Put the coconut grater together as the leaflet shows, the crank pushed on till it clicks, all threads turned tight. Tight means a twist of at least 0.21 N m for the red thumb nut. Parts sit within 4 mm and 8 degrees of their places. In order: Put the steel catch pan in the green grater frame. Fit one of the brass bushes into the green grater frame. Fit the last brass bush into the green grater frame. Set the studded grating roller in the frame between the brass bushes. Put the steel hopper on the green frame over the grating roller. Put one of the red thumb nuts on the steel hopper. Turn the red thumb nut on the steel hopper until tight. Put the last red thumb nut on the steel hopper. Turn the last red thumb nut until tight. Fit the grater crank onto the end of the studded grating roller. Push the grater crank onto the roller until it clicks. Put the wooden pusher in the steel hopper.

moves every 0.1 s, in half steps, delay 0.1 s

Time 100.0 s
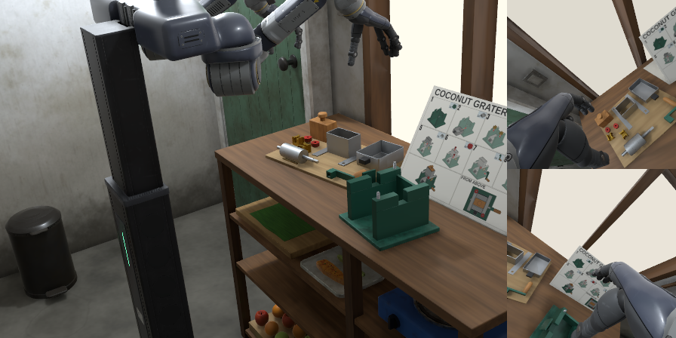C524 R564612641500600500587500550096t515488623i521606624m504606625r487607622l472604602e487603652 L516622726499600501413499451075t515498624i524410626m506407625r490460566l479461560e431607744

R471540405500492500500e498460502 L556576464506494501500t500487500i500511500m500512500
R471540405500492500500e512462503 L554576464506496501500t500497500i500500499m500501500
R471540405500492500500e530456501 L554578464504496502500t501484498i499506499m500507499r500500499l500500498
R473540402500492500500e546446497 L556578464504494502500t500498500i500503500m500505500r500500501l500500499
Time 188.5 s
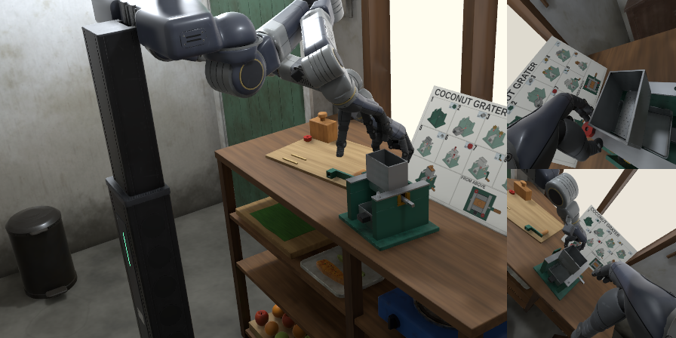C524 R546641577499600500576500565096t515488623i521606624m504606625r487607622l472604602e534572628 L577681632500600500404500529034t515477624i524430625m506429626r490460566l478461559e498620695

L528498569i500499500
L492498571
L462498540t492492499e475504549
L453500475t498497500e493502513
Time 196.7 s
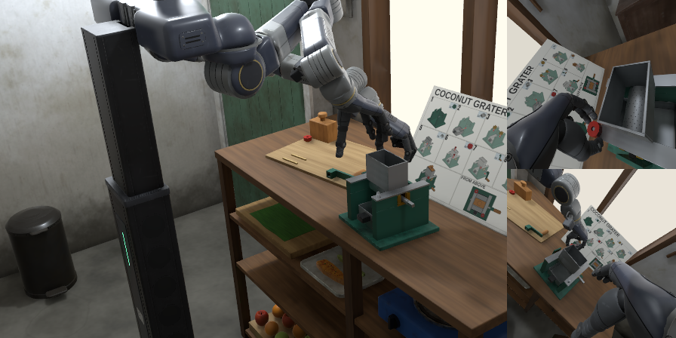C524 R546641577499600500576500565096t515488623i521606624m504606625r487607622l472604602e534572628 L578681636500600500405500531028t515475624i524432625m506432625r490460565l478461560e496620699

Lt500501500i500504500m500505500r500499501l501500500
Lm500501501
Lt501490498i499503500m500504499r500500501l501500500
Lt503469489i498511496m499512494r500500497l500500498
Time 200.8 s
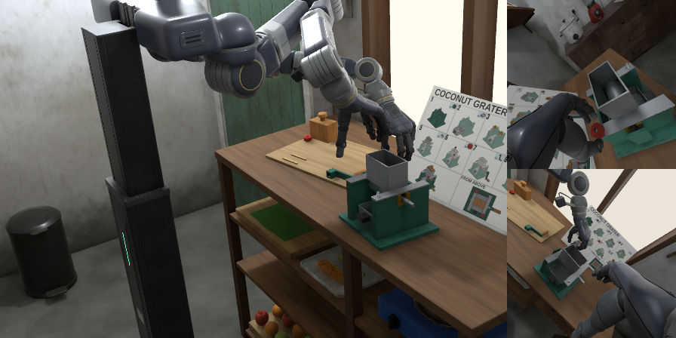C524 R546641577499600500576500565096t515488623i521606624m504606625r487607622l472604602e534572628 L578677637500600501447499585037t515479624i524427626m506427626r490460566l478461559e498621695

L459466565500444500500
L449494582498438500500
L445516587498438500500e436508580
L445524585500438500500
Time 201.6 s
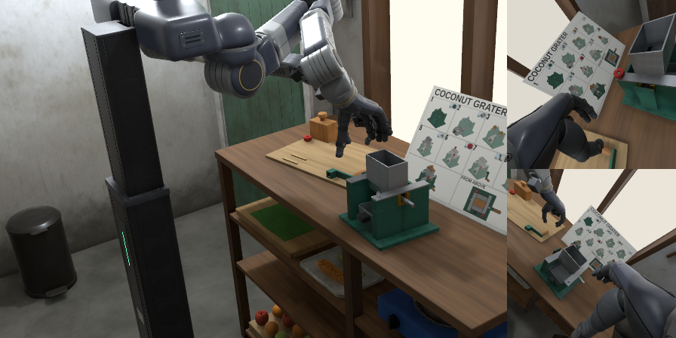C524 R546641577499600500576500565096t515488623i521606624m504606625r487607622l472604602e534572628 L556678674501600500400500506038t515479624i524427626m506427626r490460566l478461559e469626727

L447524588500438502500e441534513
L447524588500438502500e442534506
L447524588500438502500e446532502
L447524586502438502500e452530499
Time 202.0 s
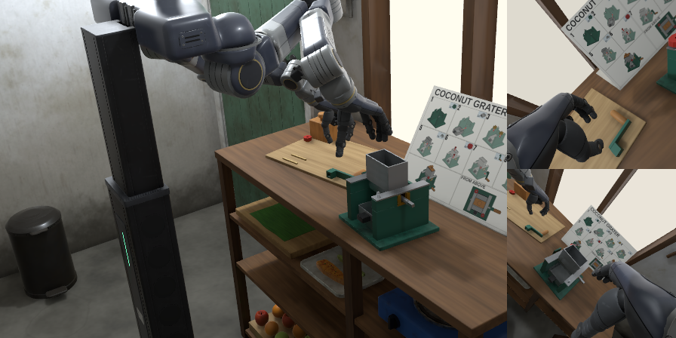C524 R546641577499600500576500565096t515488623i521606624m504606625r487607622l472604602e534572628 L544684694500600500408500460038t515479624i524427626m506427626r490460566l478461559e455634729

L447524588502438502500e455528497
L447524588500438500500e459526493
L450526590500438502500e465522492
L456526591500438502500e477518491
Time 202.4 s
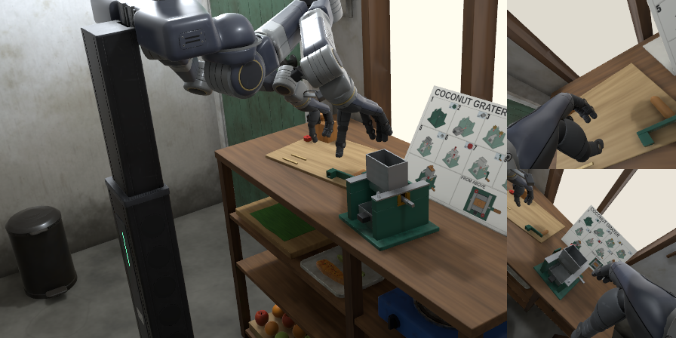C524 R546641577499600500576500565096t515488623i521606624m504606625r487607622l472604602e534572628 L533689714500600500437500422038t515479624i524427626m506427626r490460566l478461559e445640728

L464524595502438502500e489514489
L473522598502438502500e501510490
L481522599500438500500e515506492
L489522598500440500500e530500495
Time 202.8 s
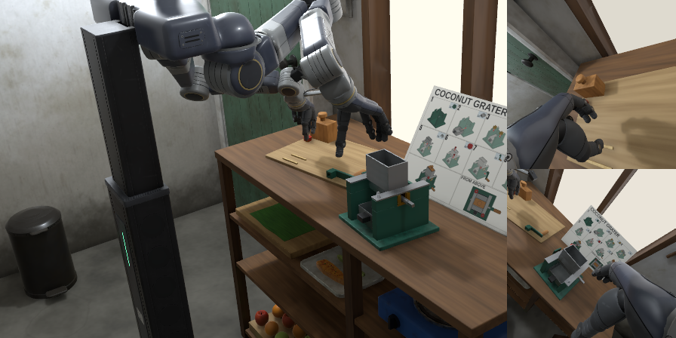C524 R546641577500600500576500565096t515488623i521606624m504606625r487607622l472604602e534572628 L527695736500600500481500402038t515479624i524427626m506427626r490460566l478461559e444642726

L497522599502440500500e546490497
L505520600502440500500e564480497
L508518592502444500500e572474494
L508514572502456500500
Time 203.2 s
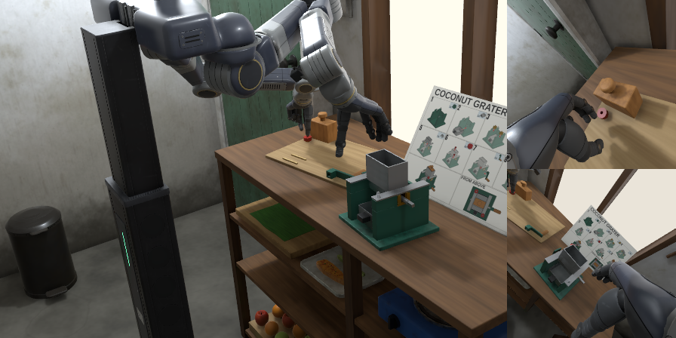C524 R546641577500600500576500565096t515488623i521606624m504606625r487607622l472604602e534572628 L527699755500600500521500402038t515479624i524427626m506427626r490460566l478461559e452640725

L505508548500470500500
L500502520500486500500
hold
L498498498
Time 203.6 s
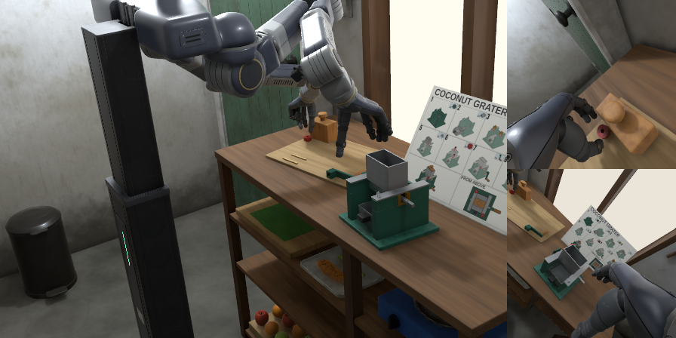C524 R546641577499600500576501565096t515488623i521606624m504606625r487607622l472604602e534572628 L529701764500600500539500408038t515479624i524427626m506427626r490460566l478461559e463636724

hold
hold
hold
hold
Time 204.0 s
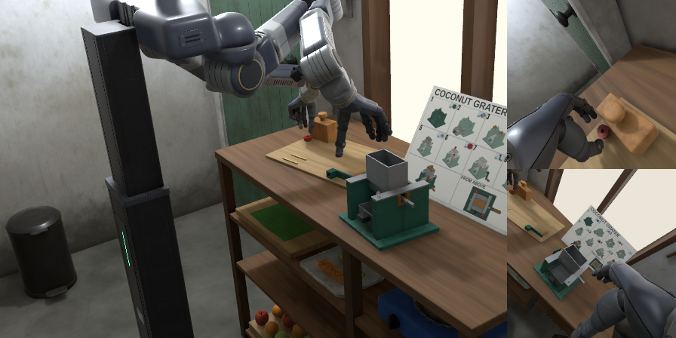C524 R546641577500600500576500565096t515488623i521606624m504606625r487607622l472604602e534572628 L529701764500600500539500408038t515479624i524427626m506427626r490460566l478461559e463636724

L500498496
hold
hold
hold
L496510502
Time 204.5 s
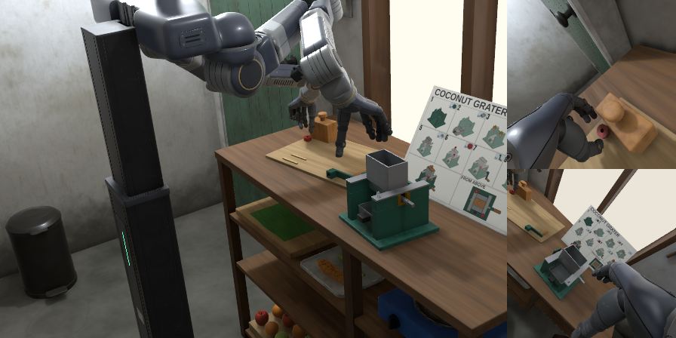C524 R546641577500600500576500565096t515488623i521606624m504606625r487607622l472604602e534572628 L529701764500600500539500408038t515479624i524427626m506427626r490460566l478461559e463636724

L494524505
L496530502
L498530500
L498524500
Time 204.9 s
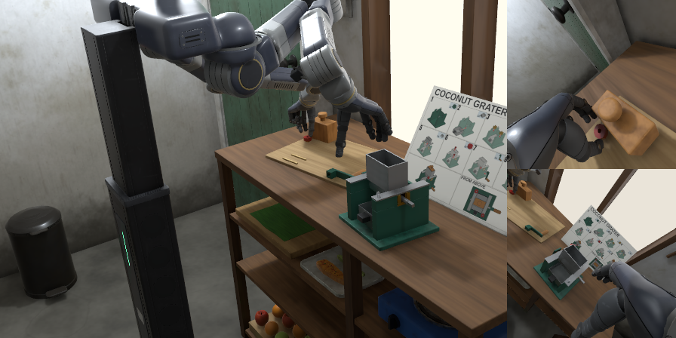C524 R546641577500600500576500565096t515488623i521606624m504606625r487607622l472604602e534572628 L528707765500600500539500408038t515479624i524427626m506427626r490460566l478461559e464637722

L498518498
L498510498
hold
hold
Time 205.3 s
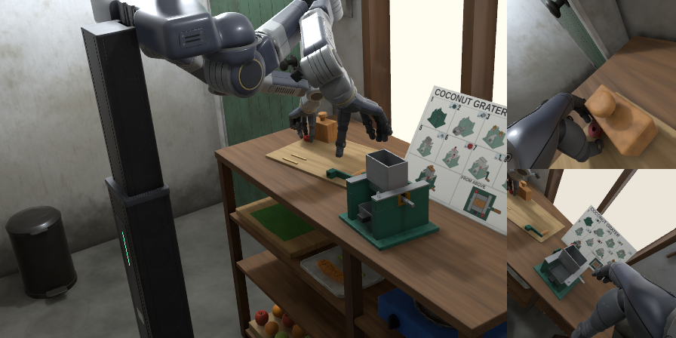C524 R546641577500600500576500565096t515488623i521606624m504606625r487607622l472604602e534572628 L528710765500600500539500408038t515479624i524427626m506427626r490460566l478461559e465638721

Lt500496500i500505500m500505500
Lt500490500i500506500m500511500
Lt500495500i500506500m500506500
Lt500496500i500506500m500506500
Lt500500499i500502499m500502499
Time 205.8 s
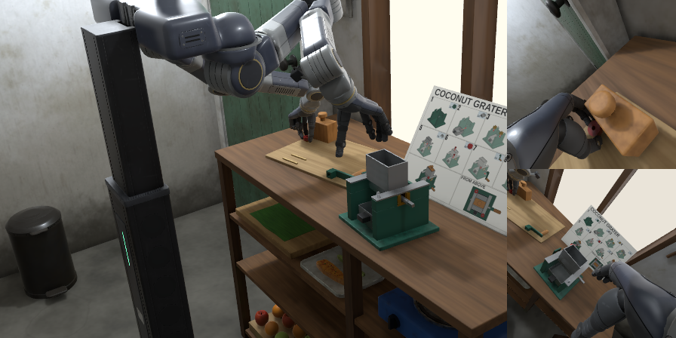C524 R546641577500600500576500565096t515488623i521606624m504606625r487607622l472604602e534572628 L528710765500600500539500408025t515473624i524433626m506434626r490460566l478461559e465638721

Lt500494499i499503499m500504499r500500499l501500499
Lt501489498i499504499m500504498r500500497l501500497
Lt501487497i499505499m500505498
Lt501487497i499506499m500506498r500500497
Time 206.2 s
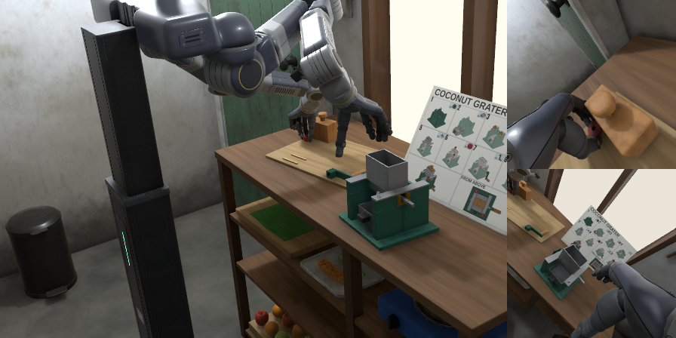C524 R546641577500600500576500565096t515488623i521606624m504606625r487607622l472604602e534572628 L528710765500600500539500408023t515472624i524434625m506436625r490460565l479461558e465638721

Li499507498m500507498r500500497l501499498
Lt501487497l501499498
Lr500500497l500499498
Lt501486496i499507498m500507497r500500497l500500498
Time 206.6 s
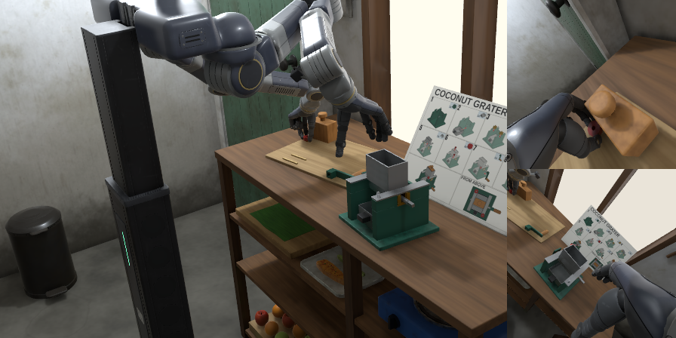C524 R546641577500600500576500565096t515488623i521606624m504606625r487607622l472604602e534572628 L528710765500600500539500408022t515472624i524435625m506436626r490460561l479460555e465638721

L498494498l500500498
L498474496r500499497l500499498
L495454492500502500500
L483444474500514500500e454502523
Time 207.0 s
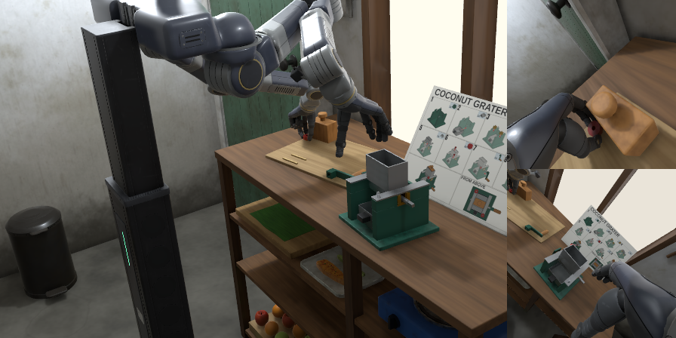C524 R546641577499600500576501565096t515488623i521606624m504606625r487607622l472604602e534572628 L528707765500600500539500408021t515472624i524435625m506436625r490459558l479459552e463638723

L469442453502528500500r499499499l500499499e426512526
L454454433500540500500e411524516
L446470417500548500500e404528503
L444480410500552502500r500498499e405526495
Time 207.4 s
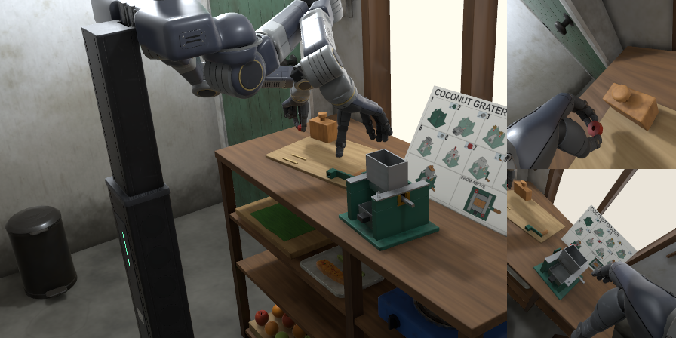C524 R546641577499600500576501565096t515488623i521606624m504606625r487607622l472604602e534572628 L522697756500600501521501402021t515472624i524435625m506436625r490458557l478458551e449641726

L447482407500554502500e411518492
L453482405500554502500e421508493
L461482402500554502500e433496497
L475480400498554500500e454488503
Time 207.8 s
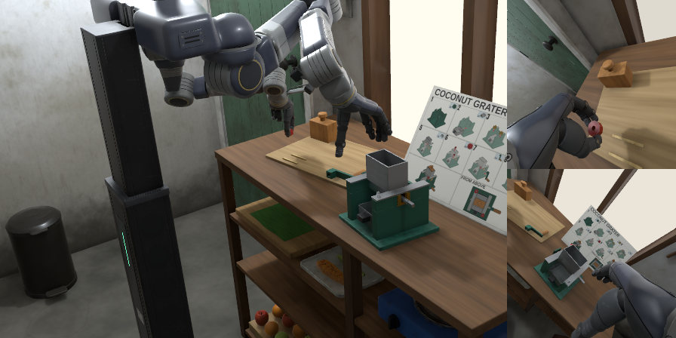C524 R546641577499600500576500565096t515488623i521606624m504606625r487607622l472604602e533572628 L511692736500600502480502402021t515472624i524435625m506436625r490457556l478458551e428645725

L485478399498554502500e475486511
L499476398500554502500e500486514
L513476398500552500500e520486516
L525476403500552500500
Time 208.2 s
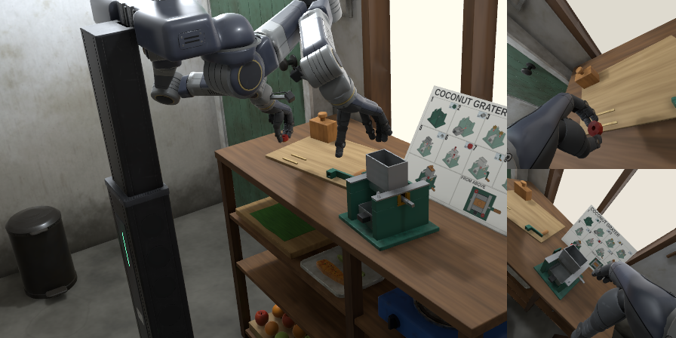C524 R546641577499600500576501565096t515488623i521606624m504606625r487607622l472604602e533572629 L508687710500600502438501422021t515472624i524435625m506436625r490457556l478458551e423641727

L534476404500554502500
L540476405500554500500
L542476407500552500500e569488508
L542476407500552500500e577484505
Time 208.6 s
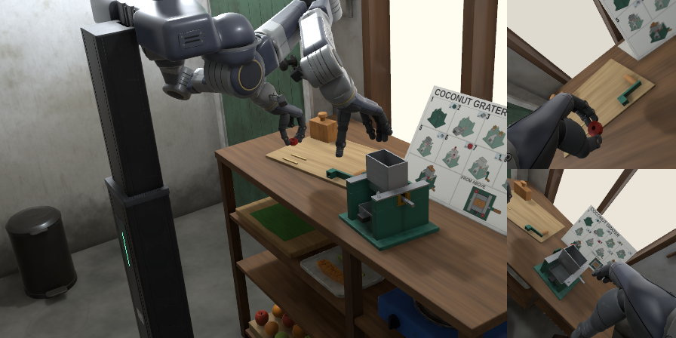C524 R546641577500600500576501565096t515488623i521606624m504606625r487607622l472604602e533572629 L515682692500600503414501449021t515472624i524435625m506436625r490457556l478458551e433640729

L542476407500552500500e577484501
L542476409500552500500e578482495
L542476407500554500500e578480491
L542476409500554498500e577474489
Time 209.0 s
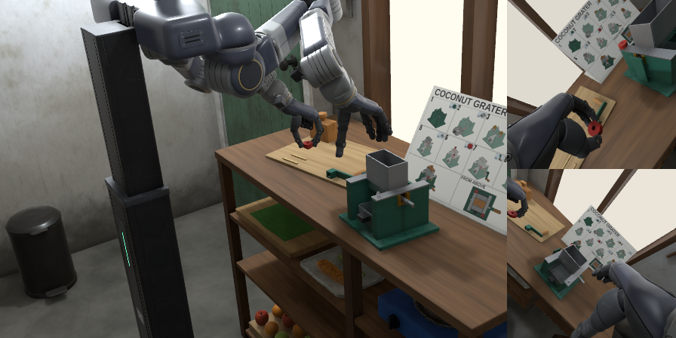C524 R546641577500600500576501565096t515488623i521606624m504606625r487607622l472604602e533572628 L525677671500600503401500487021t515472624i524435625m506436625r490457556l478458551e451636729

L542476409498552498500e579468485
L542476407498552500500e580466477
L542476409500552500500e577464471
L542476409500552498500e575462465
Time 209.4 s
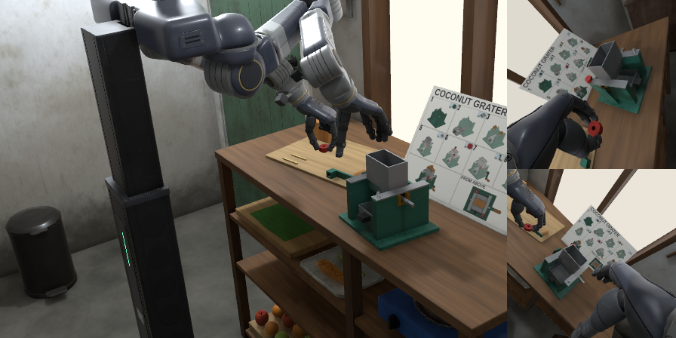C524 R546641577500600500576500565096t515488623i521606624m504606625r487607622l472604602e533572628 L536671648501600503406500533021t515472624i524435625m506436625r490457556l478458551e474627723

L542476409500554498500e572462458
L540476411500554500500e569464450
L542476411498552500500e566466442
L542476411498552498500e561470433
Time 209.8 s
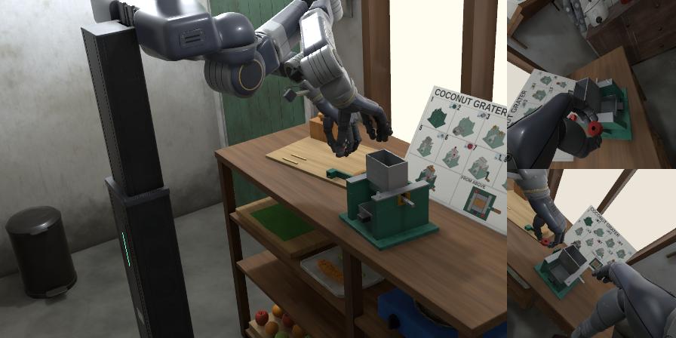C524 R546641577500600500576500565096t515488623i521606624m504606625r487607622l472604602e534572628 L544667630502600503424500565021t515472624i524435625m506436625r490457556l478458551e486621715

L542476411500552498500
L542480411500552498500
L542488411500552498500
L534520426498542498500
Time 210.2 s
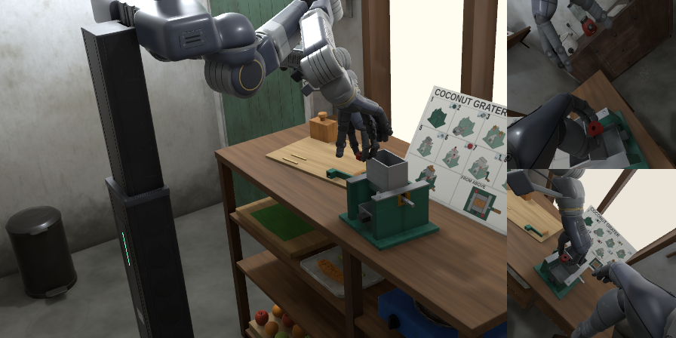C524 R546641577500600500576500565096t515488623i521606624m504606625r487607622l472604602e534572628 L556662607503600501460500592021t515472624i524435625m506436625r490457556l478458551e502615691

L524556445498528500500
L513568472500514498500
L501560494e496522478
L496536504
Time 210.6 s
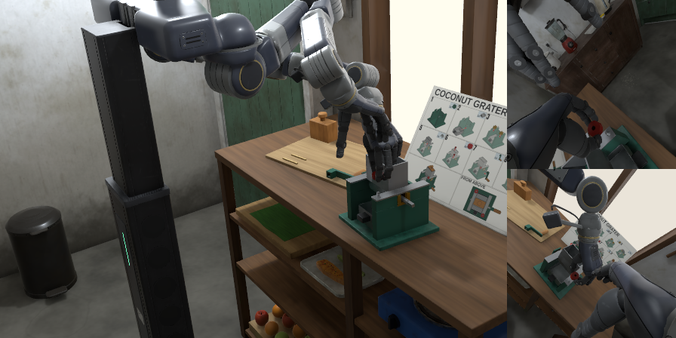C524 R546641577499600500576500565096t515488623i521606624m504606625r487607622l472604602e533572629 L561673596503600500477500597021t515471624i524435625m506436625r490457556l478458551e502619678

hold
L498500502500500500500
hold
hold
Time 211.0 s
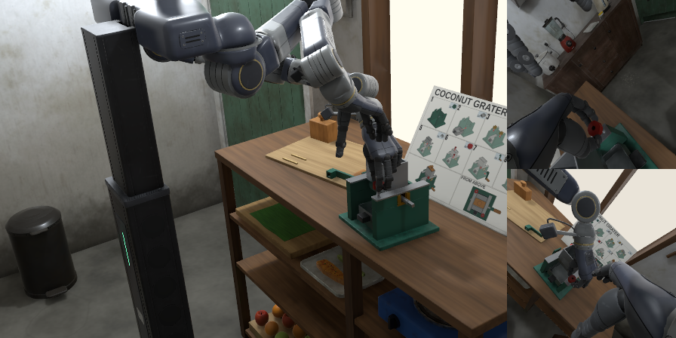C524 R546641577499600500576500565096t515488623i521606624m504606625r487607622l472604602e534572628 L561676596503600500477501597021t515472624i524435625m506436625r490457556l478458551e502620678

hold
L496498502
L496498504
L494498505
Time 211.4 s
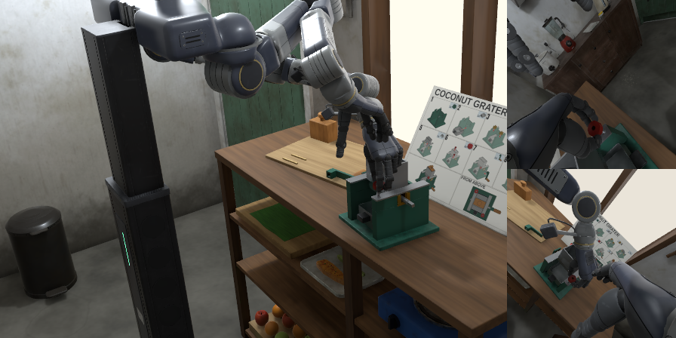C524 R546641577499600500576500565096t515488623i521606624m504606625r487607622l472604602e534572628 L561676596503600500477501597021t515472624i524435625m506436625r490457556l478458551e502620678

hold
hold
hold
L496502500
L496506500498500502500
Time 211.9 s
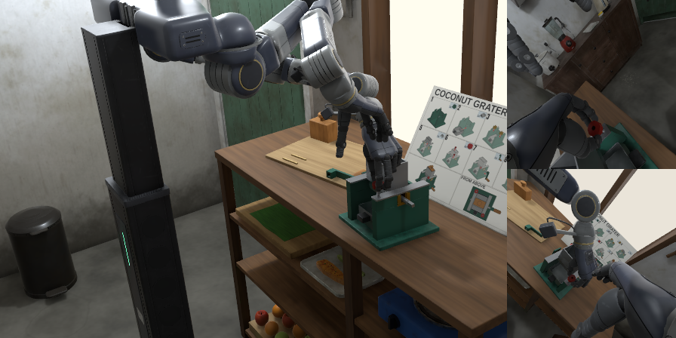C524 R546641577499600500576500565096t515488623i521606624m504606625r487607622l472604602e534572628 L560676597503600500477501597021t515472624i524435625m506436625r490457556l478458551e502620678

L496508500496500504500
L496508500
L498510500
L498510500
